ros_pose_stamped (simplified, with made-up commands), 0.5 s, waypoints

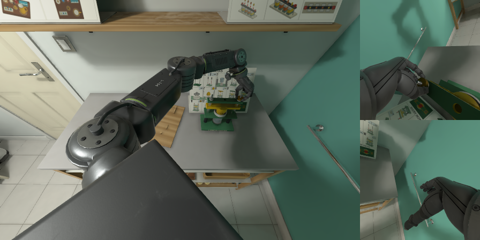R 518 -230 407, 0 0 -100, 100 0 0, 81, tips 13 -10 103, 18 89 104, 3 90 105, -11 90 102, -24 88 86. L 660 197 234, 1 0 -100, -29 96 0, 19, tips 12 -19 104, 19 -50 105, -1 -51 105, -9 -36 47, -18 -35 43. Base. Head 48 52. Camera 101 55 662, 41 46 -79, 74 -67 0
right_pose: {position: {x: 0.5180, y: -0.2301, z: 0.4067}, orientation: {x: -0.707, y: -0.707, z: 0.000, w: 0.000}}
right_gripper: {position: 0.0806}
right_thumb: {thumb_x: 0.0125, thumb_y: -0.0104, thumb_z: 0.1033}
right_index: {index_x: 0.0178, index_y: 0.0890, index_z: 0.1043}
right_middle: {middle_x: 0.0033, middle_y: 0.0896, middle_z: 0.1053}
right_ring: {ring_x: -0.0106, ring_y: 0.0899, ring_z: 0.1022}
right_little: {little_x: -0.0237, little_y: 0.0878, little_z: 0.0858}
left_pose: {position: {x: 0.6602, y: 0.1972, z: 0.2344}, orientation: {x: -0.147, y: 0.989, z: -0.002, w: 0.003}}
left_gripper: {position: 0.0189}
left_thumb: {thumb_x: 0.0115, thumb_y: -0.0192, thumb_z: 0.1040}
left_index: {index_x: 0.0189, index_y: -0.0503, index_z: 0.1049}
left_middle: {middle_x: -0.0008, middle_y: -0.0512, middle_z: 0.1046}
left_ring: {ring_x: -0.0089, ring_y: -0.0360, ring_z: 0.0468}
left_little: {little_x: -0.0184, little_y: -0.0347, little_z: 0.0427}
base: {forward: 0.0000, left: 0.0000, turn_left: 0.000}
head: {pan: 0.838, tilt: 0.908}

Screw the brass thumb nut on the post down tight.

right_pose: {position: {x: 0.5200, y: -0.2305, z: 0.4056}, orientation: {x: -0.707, y: -0.707, z: 0.000, w: 0.001}}
left_pose: {position: {x: 0.6647, y: 0.2004, z: 0.2352}, orientation: {x: -0.223, y: 0.975, z: 0.002, w: -0.001}}
left_gripper: {position: 0.0191}
left_thumb: {thumb_x: 0.0111, thumb_y: -0.0179, thumb_z: 0.1042}
left_index: {index_x: 0.0192, index_y: -0.0512, index_z: 0.1048}
left_middle: {middle_x: -0.0005, middle_y: -0.0520, middle_z: 0.1049}
left_ring: {ring_x: -0.0091, ring_y: -0.0362, ring_z: 0.0464}
left_little: {little_x: -0.0179, little_y: -0.0347, little_z: 0.0431}
base: {forward: 0.0002, left: 0.0000, turn_left: 0.000}
